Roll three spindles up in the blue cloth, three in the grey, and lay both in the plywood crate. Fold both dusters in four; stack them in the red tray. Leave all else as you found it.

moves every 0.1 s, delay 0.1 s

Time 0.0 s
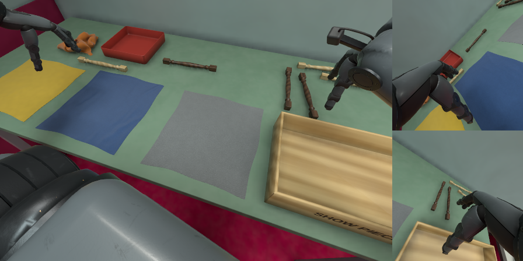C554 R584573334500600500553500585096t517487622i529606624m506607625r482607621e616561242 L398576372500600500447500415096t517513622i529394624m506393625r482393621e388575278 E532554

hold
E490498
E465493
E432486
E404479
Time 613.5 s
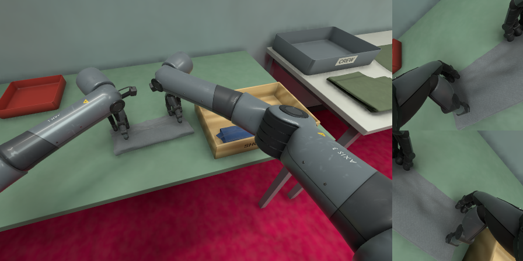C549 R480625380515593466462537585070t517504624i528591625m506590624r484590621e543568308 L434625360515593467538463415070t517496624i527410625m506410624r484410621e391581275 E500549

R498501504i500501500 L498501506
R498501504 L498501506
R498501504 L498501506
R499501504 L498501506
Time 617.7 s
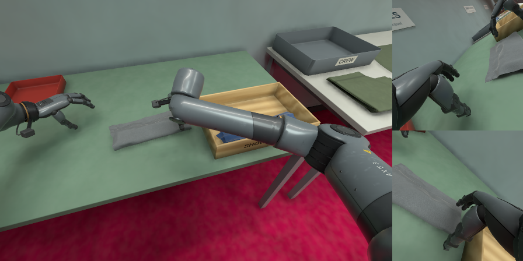C549 R484616368501600498469502595092t517493623i529601625m506601625r483601621e572577303 L392619372528589536448545428080t517502624i528405625m506405624r483405621e381582252 E500549

L497500500503503499500
hold
L500500500
R500500499
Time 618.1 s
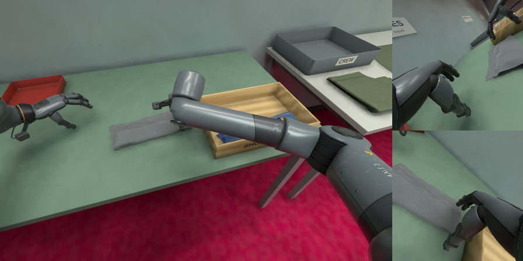C549 R484616368500600499469501595092t517493623i529601625m506601625r483601621e572578303 L391619372532587539445550433080t517502624i528405625m506405624r483405621e382584254 E500549

hold
R500499500 L501500499499499501500t500506500i501495500m500494500r500495500
R501498501501499501500 L503499498498497501500i501494500m500493500r499494500
R502496502502497501500 L507498496497495501500m500495500
R503493504502496501500 L512497495496492502500
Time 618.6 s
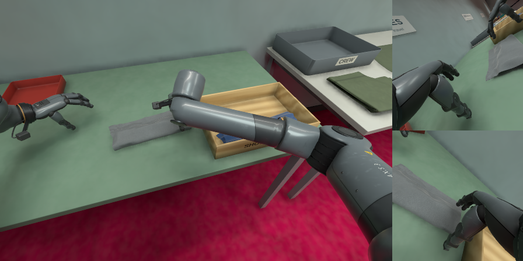C549 R484615368500600500469500595092t517493623i529601625m506601625r483601621e573578303 L391619372530588538446548431090t517507624i528400625m506401624r483401621e382584253 E500549

R504490506503496501500 L517496493494489503500e486477481
R505489507504495502500 L520495491492487504500
R506489507504494502500 L522495490492486504500
R506490507503493502500 L523495490492485503500
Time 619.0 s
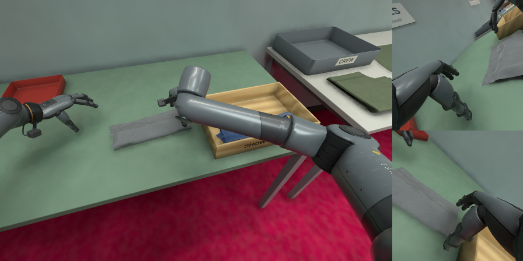C549 R485611370498600504463495593092t517493623i529601625m506601625r483601621e575577303 L397618369520592534456539419092t517508624i529399625m506399624r483399621e376574246 E500549

R505489507503493502500 L523495490492486503500
R505489508504494502500 L523495490493486503500
R507490510504493502500 L521496490493485503500
R509492512504493502500 L520496491493485502500
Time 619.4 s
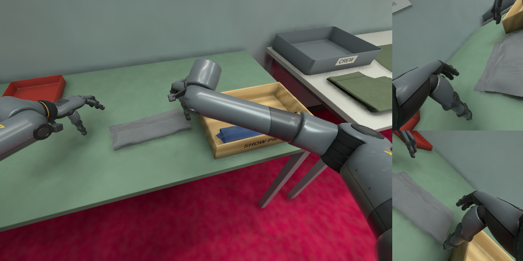C549 R488607374495599509454489588092t517493623i529601625m506601625r483601621e579575302 L407616364509596525473527408092t517508624i529399625m506399624r483399621e373565243 E500549

R513493516504492503500 L521497492493485502500
R516494520504491503500 L521498491493486501500
R519495523504490503500 L521498490493486500500
R520496525504490504500e510490499 L521499490493485500500
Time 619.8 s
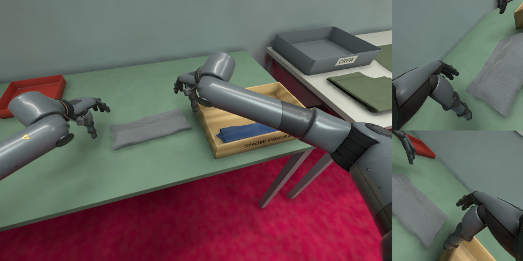C549 R493604381490598514443483581092t517493623i529601625m506601625r483601621e584573301 L416614360502599516494516402092t517508624i529399625m506399624r483399621e375572245 E500549

R521497526504490504500 L521500490493485500500
R521497527504490504500 L521500490493486500500
R520497525504490504500 L520500491494487500500
R518497522504491503500 L518500492495489500500
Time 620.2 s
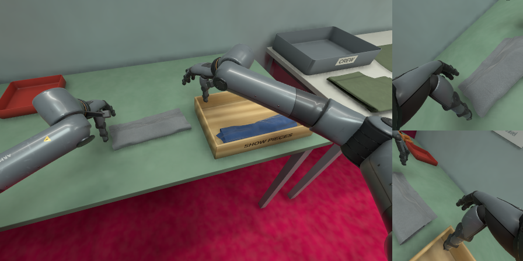C549 R501602392482597517433475569092t517493623i529601625m506601625r483601621e586569301 L425614355500600506516506402092t517508624i529399625m506399624r483399621e378577252 E500549

R514497517503493502500 L515499493496491500500
R509498511502495501500 L509500495497494500500
R504498506501498501500 L505500497498497500500
L502500499
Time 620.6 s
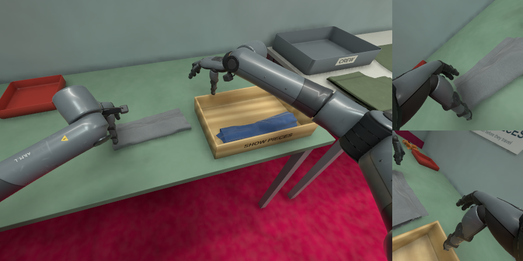C549 R507601400476595519426469560092t517493623i529601625m506601625r483601621e585567302 L431614352499600501530501405092t517508624i529399625m506399624r483399621e381581257 E500549

hold
hold
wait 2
R501500500
hold
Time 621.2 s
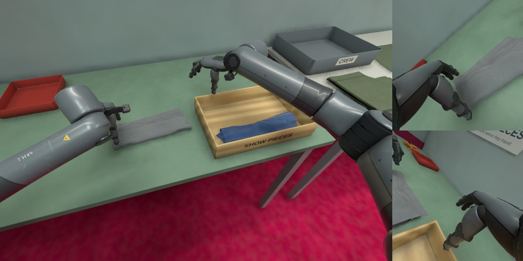C549 R508601401476595520426469560092t517493623i529601625m506601625r483601621e585567302 L432614352500600500531500405092t517508624i529399625m506399624r483399621e382581258 E500549

R501501500
hold
hold
hold
R498499497499501499500t500506500i499494500m500494500r500496500 L500499500499500499500t500494500i499506500m500506500r500505500
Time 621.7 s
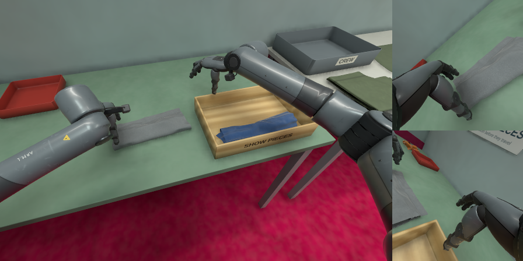C549 R508601401476595519426469560092t517493623i529601625m506601625r483601621e585567302 L432614352500600500531500405092t517508624i529399625m506399624r483399621e382581258 E500549

R495499495498503498500t500511500i499489500m500489500r501490500 L500499501t500489500i499511500m500511500r501510500
R491500492497505496500t500504501i500498501m500499500r501494500 L501499503498500499500t500497500i500501500m500501500r501506500
R486501488495508495500t500499500i500499500m500499500r500500499 L502498504497500499500i500500499m500501501r500500499
R482500485493511494500t500502500i500497500m500496500r500498500 L502497505496500499500t500498500i500504500m500503500r500503500
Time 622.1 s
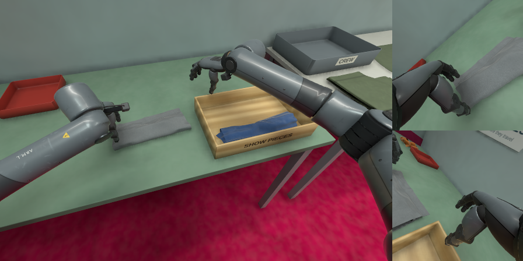C549 R506601399480596518428473564076t517501624i528593625m506594625r483593621e585567302 L432614352501600498531498405076t517499624i528407625m506407624r483407621e382581259 E500549

R481501483492512493500t500501499i500498499m500495500r500496500 L501498505496500499500i500502500m500502500
R480502483492512492500t500502499i500497499m500496500 L501498506496500498500t500490501i500503501m500502500
R479504484491512493500t500502500i500498500 L501499507495500498500t500499500i500502500m500502500
R479506487490512493500t500505501i500497501m500498500e477491510 L499500508495500498500t500499500i500502500m500501500
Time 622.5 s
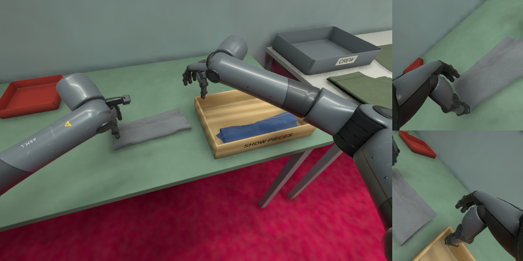C549 R498602391492599509439488578074t517501624i528591625m506591625r483591621e581565305 L433613354503600492531491405073t517497624i528408625m506407625r483409621e384581263 E500549

R479511489489511493500t500502500i500499500m500499500 L499501509495500498500t500496500i500504500m500502500
R478513491489510494500m500501500 L498502510494500498500t500503500i500499500m500501500
R479515492489510494500i500501500m500501500 L498503510494500498500t500498500i500503500m500502500
R480515493489510494500i500501500 L497504510494500498500t500502499i500499500m500501500
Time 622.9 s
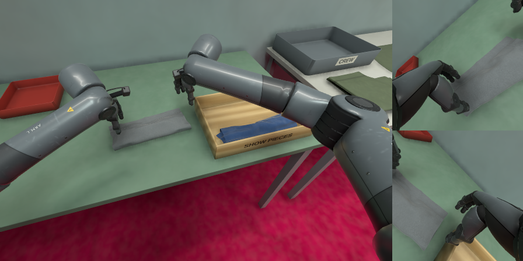C549 R489606386502600493453507588069t517504624i527589625m506589625r484590621e569563309 L432614358506598483531482406067t517494624i527411625m506409625r484410621e387581268 E500549

R481514493490509495500 L498504510494500498500t500498500i500502500
R484514494491507495500 L498505508495500498500t500502500i500498500
R488514496492505496500 L499506506496500499500t500502500
R491514498494503497500 L499508505496500499500
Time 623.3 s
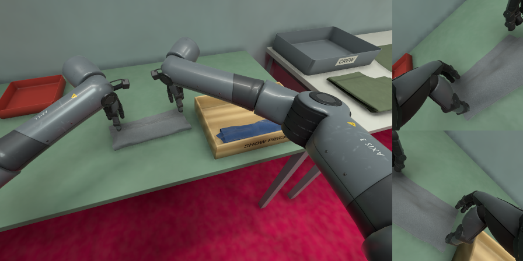C549 R482613382508597477467524591070t517503624i527590625m506590625r484590621e554562310 L431615362509596474530473409067t517495624i527412625m506410625r484410621e389581273 E500549

R495513500496502498500 L499508504496500499500
R497511500497501499500 L500508503497500499500
R498510500498500499500 L500507502498500499500
R499507501 L500505501
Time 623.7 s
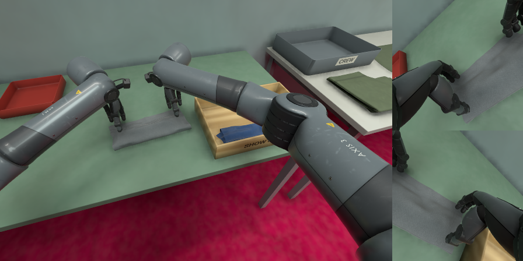C549 R479618381510594469471533590070t517503624i527590625m506590625r484590621e545562309 L431619363510594468529467410070t517497624i527410625m506410625r484410621e392582276 E500549

R500504501499500500500 L500503501499500500500
hold
L500500500
R500500500
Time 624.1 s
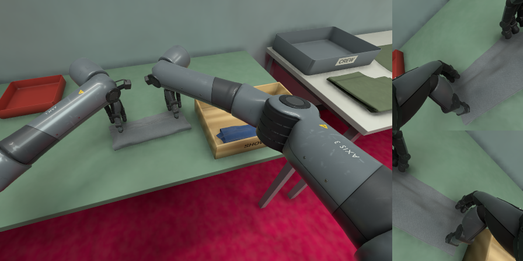C549 R478621382510594467471534589070t517503624i527590625m506590625r484590621e543563309 L431621364511594467529465411070t517497624i527410625m506410625r484410621e392582277 E500549

hold
hold
R500501500 L500501500
R500502501501500500500 L499502500
R499504503502500500500 L499503501
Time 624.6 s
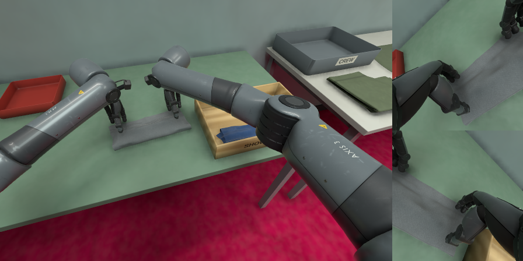C549 R478621382510594467471534589070t517503624i527590625m506590625r484590621e542563309 L431621364511594467529465411070t517497624i527410625m506410625r484410621e392582277 E500549

R499505505502500501500 L498504502
R498506505502500501500 L498505503501501500500
R498506505502500500500 L498506502
R498505503502500500500 L498504501
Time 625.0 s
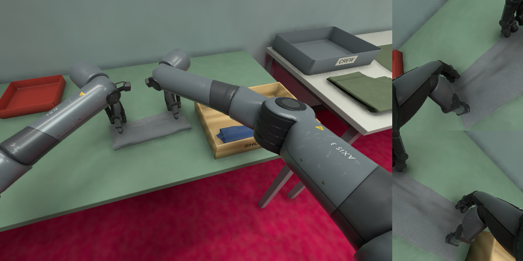C549 R478623384510595470470531590070t517503624i527590625m506590625r484590621e541564308 L430623365510594467529466410070t517497624i527410625m506410625r484410621e392582276 E500549

R499502502 L499502501
hold
hold
hold
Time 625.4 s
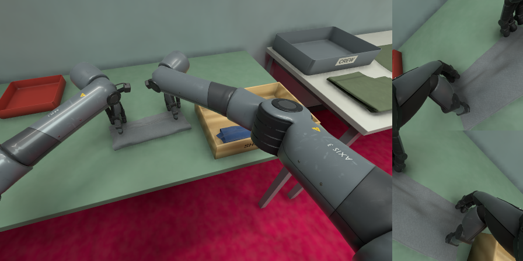C549 R477624385510595471470530591070t517503624i527590625m506590625r484590621e540564308 L430624365510594468529466410070t517497624i527410625m506410625r484410621e393583276 E500549

R500501500 L500501499
R500503500 L500502499
R500504500 L500502500
R500504500 L500502500
R500503500 L500502500
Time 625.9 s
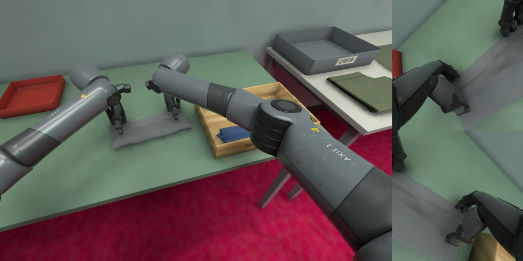C549 R477625385510595471471530591070t517503624i527590625m506590625r484590621e539565308 L430625365510594468529466410070t517497624i527410625m506410625r484410621e393583276 E500549

R500502499 L500502500
hold
hold
hold
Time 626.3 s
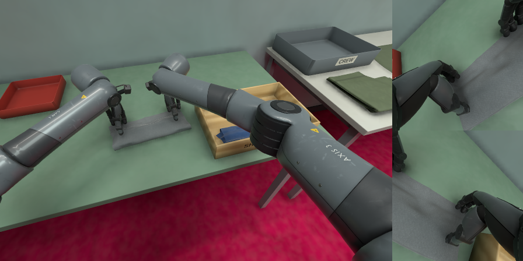C549 R477626385510595472470530591070t517503624i527589625m506590625r484590621e539565308 L429625365510594468529466410070t517497624i527410625m506410625r484410621e393583276 E500549

L500501500
R501501500i500501500
hold
hold
R500501499
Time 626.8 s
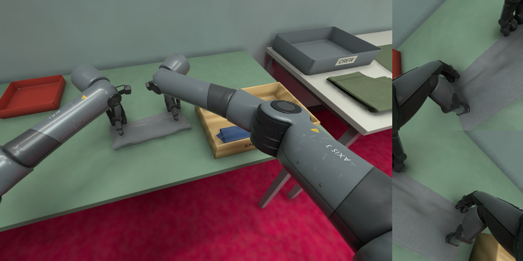C549 R477626385509595472470530591070t517503624i527589625m506590625r484590621e540565308 L429626365510594468529466410070t517497624i527410625m506410625r484410621e393583276 E500549

R501501496 L501500497
R502501494 L502501494
R503501493 L502501493
R503501492 L502500494
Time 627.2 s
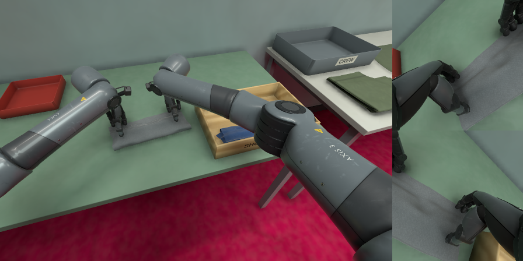C549 R478626383510596472470530591070t517503624i528590625m506590625r484590621e542566308 L430626364510594468529466410070t517497624i528410625m506410625r484410621e392584275 E500549

R503501492 L501501494
R502501492 L501501493
R502501492 L502500493
R502501492 L502501493
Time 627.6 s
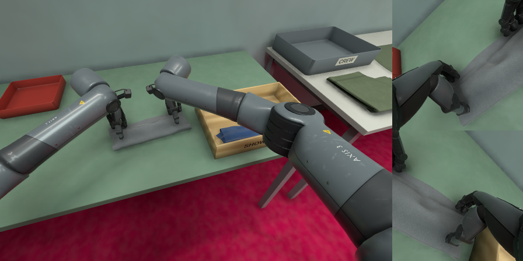C549 R479626380510596472470530591070t517503624i528590625m506590625r484590621e547567309 L431626361510594468529466410070t517497624i528410625m506410625r484410621e391584273 E500549

R503501493 L502501494
R503501493 L502501494
R502501492 L502501493
R502501492i500499500 L502501493
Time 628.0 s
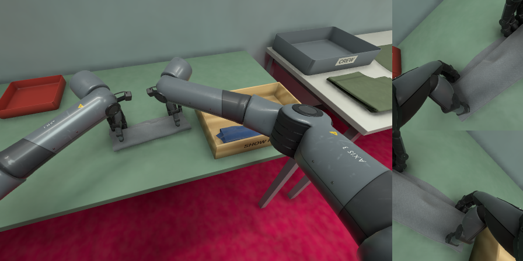C549 R479626377509596472470530591070t517503624i528590625m506590625r484590621e551568309 L432626358510594468528466410070t517497624i528410625m506410625r484410621e390584271 E500549

R503501493 L502501493
R502501494 L502501494
R502501496 L501501496i500501500
Li500501499
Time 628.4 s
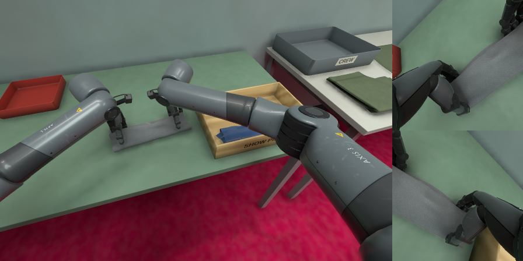C549 R480626374509596472470530591070t517503624i527590625m506590625r484590621e554569309 L432626355510594468529466410070t517497624i528410625m506410625r484410621e389585270 E500549

Ri500500501
hold
Lm500499500
Rt500503500i500499500m500497500r500498500 Lt500499500i499505501m500503500r500502500
Rt500505500m500495500r500495500 L500500501t500497500i499507501m500505500r500504500
Rt500505500m500495500 L499500502m500505500r500504500
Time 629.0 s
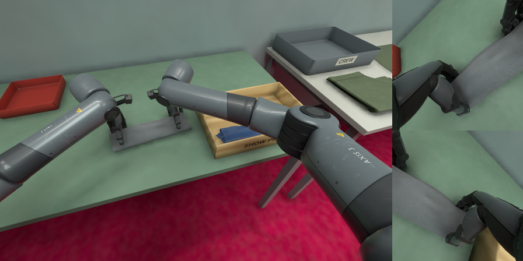C549 R481626374509596472470530591069t517504624i527589625m506590625r484590621e555569309 L432626355510594468529466410069t517497624i527412624m506411625r484410621e389585269 E500549

R500501500t500505500i500498499m500495500r500495500 L499499502t500497500i500505500m500505500r500504500
R500501501t500504500m500495500r500495500 L500499502t500497500i500504500m500505500r500504500
R499500501t500504500i500496500m500495500r500495500 L500499502t500497500i500505500m500505500r500505500
Rt500504500i499494500m500495500r500495500 L499500502t500497500i500505500m500505500r500505500
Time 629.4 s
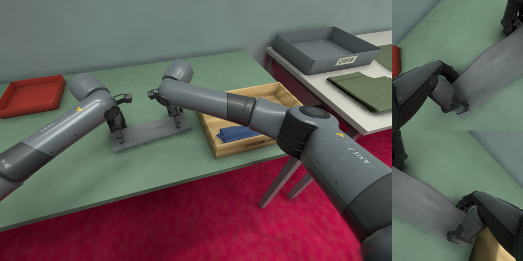C549 R481626374510595472471530591058t517510624i527587624m506583625r484583621e555569309 L432626356510594468528466410058t517493624i527419625m506418625r484415621e389585270 E500549

Rt500504500m500495500r500495500 L499500502t500497500i500505500m500505500r500505500
R500499501t500504500i500495500m500495500r500495500 L500500502t500496500i499505500m500505500r500505500
Rt500504500i500495500m500495500r500495500 L500499502t500496500i499506500m500505500r500505500
R500499501t500504500i500495500m500495500r500495500 L499499502t500496500i499506500m500505500r500505500
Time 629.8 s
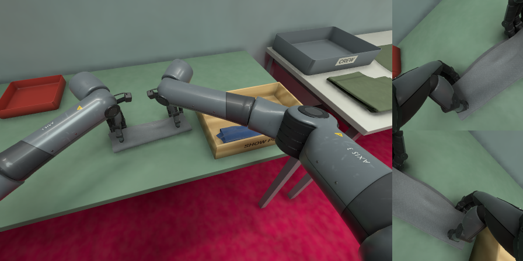C549 R480626374510595471470530591048t517515624i527581625m506577625r485577621e554569309 L432626357510594468528466410048t517489624i526425625m506424625r485421621e390585270 E500549

Rt500504500i500495500m500495500r500495500 Lt500495500i499506500m500505500r500506500
Rt500504500i500495500m500495500r500495500 L500500501t500495500i499506500m500505500r501506500
R500499501t500504500i500495500m500495500r500495500 L500500502t500495500i499506500m500505500r501506500
Rt500504500i500495500m500495500r500495500 L500499502t500494500i499506500m500505500r501506500
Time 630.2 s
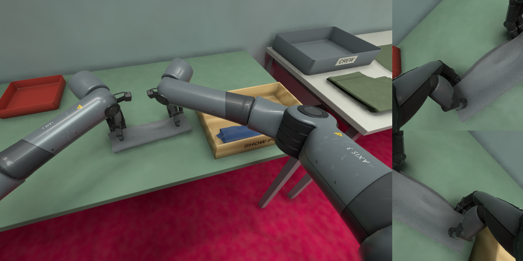C549 R480626375510595471470530591037t517519624i526575625m506571625r485571621e554569309 L432626357510594468528466410036t517484624i525433625m506430625r485429621e390584271 E500549

Rt500504500i500495500m500495500r500494500 L499499502t500494500i499507500m500505500r501506500
R500499500t500504500i500495500m500494500r500494500 L499499502t500494500i499507500m500505500r501506500
R500499501t500505500i500495500m500494500r501494500 Lt500494500i499507500m500505500r501506500
Rt500505500i500495500m500494500r501494500 L500500501t500494500i499508499m500505500r501506500
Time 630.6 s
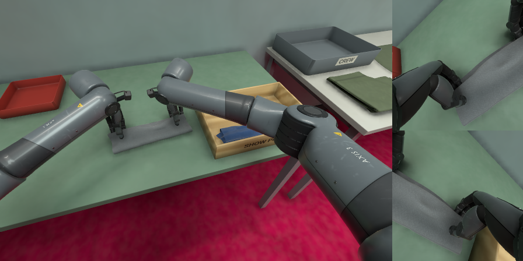C549 R480625375510595471470530591026t517524624i526569625m506564625r486564621e553569309 L431626358510594468529466410022t517477624i525441625m506436625r486436621e390584271 E500549

Rt500505500i500495500m500494500r501494500 L500500502t500494500i499508499m500505500r501506499
R500499500t500505500i500495500m500494500r501494500 L500499502t500493500i499507499m500506500r501506499
R500499501t500505500i500495500m500494500r501494500 L500499502t500493500i500505499m500506500r501506500
Rt500505500i500495500m500494499r501494500 L499500501t500493500m500506500
